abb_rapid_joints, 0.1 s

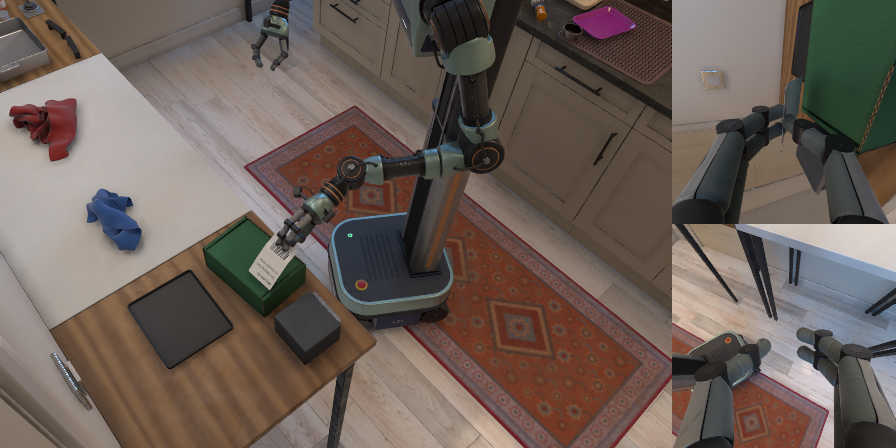R joints -13 41 96 80 -61 20, 438 -304 123, 33 58 -74, 87 -50 0, 28, tips 0 -23 145, 12 22 146, -12 22 146. L joints -24 13 108 -56 -41 78, 466 431 169, 76 56 -33, -27 -20 -94, 0, tips 0 6 144, 12 -6 146, -12 -6 147. Torso joints 921. Base. Camera 542 1209 1281, -15 -59 -80, -98 17 5
T_ROB_R: MoveAbsJ [-13.1,40.8,95.5,79.9,-61.2,19.7], vmax, fine, tool0;
T_ROB_R: g_MoveTo 28.1;
T_ROB_R: Set_thumb [0.0,-23.1,145.0];
T_ROB_R: Set_index [11.5,21.7,146.4];
T_ROB_R: Set_middle [-11.5,22.4,146.4];
T_ROB_L: MoveAbsJ [-23.9,12.8,108.0,-56.4,-41.3,77.5], vmax, fine, tool0;
T_ROB_L: g_MoveTo 0.0;
T_ROB_L: Set_thumb [0.0,6.4,144.3];
T_ROB_L: Set_index [11.5,-6.0,146.5];
T_ROB_L: Set_middle [-11.5,-5.9,146.6];
Set_torso [920.6];
Set_base [0.0,0.0,0.0];

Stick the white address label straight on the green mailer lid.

T_ROB_R: MoveAbsJ [-13.2,40.8,95.6,79.9,-61.1,19.7], vmax, fine, tool0;
T_ROB_R: g_MoveTo 28.5;
T_ROB_R: Set_thumb [0.0,-23.2,145.0];
T_ROB_R: Set_index [11.5,21.8,146.4];
T_ROB_R: Set_middle [-11.5,22.7,146.2];
T_ROB_L: MoveAbsJ [-17.7,3.7,103.9,-61.5,-40.4,72.9], vmax, fine, tool0;
T_ROB_L: Set_thumb [0.0,-4.1,139.1];
T_ROB_L: Set_index [11.5,3.5,142.3];
T_ROB_L: Set_middle [-11.5,3.6,142.0];
Set_base [0.1,0.1,0.0];
